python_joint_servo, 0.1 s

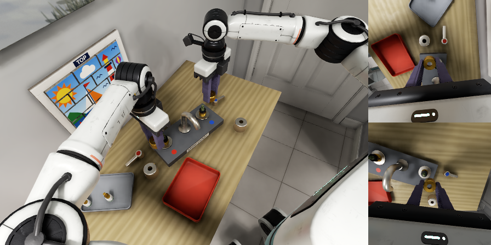R joints 103 7 -97 56 104 -93 -148, 564 -44 132, 1 0 -100, 30 -95 0, 36. L joints 117 37 -113 88 -69 84 151, 509 211 131, 1 0 -100, 97 25 1, 36. Torso joints 334. Base. Camera 174 281 660, 52 -28 -81, -54 -84 -6
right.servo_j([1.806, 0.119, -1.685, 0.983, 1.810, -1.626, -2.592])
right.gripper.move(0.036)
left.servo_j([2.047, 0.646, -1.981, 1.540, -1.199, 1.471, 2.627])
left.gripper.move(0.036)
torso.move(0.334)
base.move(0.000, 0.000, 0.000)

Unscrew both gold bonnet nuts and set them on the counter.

right.servo_j([1.778, 0.278, -1.687, 1.179, 1.778, -1.592, -2.556])
right.gripper.move(0.000)
left.servo_j([2.070, 0.830, -2.011, 1.740, -1.256, 1.459, 2.593])
left.gripper.move(0.001)
